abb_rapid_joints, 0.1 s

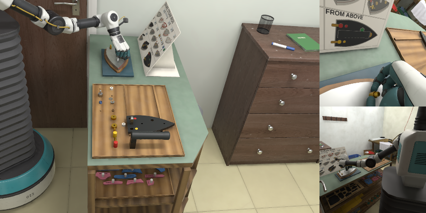R joints 46 0 40 -32 -84 89, 595 -319 38, 0 10 -100, 7 -99 -10, 3, tips 18 33 107, 19 57 108, 7 45 63, -10 43 56, -22 42 51. Torso joints 405. Base. Camera -467 -1517 979, 61 50 -61, 70 -70 13
MoveAbsJ [46.1,-0.1,39.7,-31.6,-83.6,89.4], vmax, fine, tool0;
g_MoveTo 2.8;
Set_thumb [18.3,33.0,107.2];
Set_index [19.2,56.7,107.9];
Set_middle [6.6,44.8,62.9];
Set_ring [-10.0,42.7,55.8];
Set_little [-21.8,42.1,51.0];
Set_torso [405.5];
Set_base [0.0,0.0,0.0];

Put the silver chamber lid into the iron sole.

MoveAbsJ [46.1,0.0,39.5,-31.4,-83.5,89.4], vmax, fine, tool0;
g_MoveTo 10.4;
Set_thumb [17.8,26.9,107.1];
Set_index [18.7,63.3,107.8];
Set_middle [6.6,44.3,64.4];
Set_ring [-10.5,42.2,56.4];
Set_little [-21.3,41.4,51.1];
Set_base [0.0,-0.1,0.0];
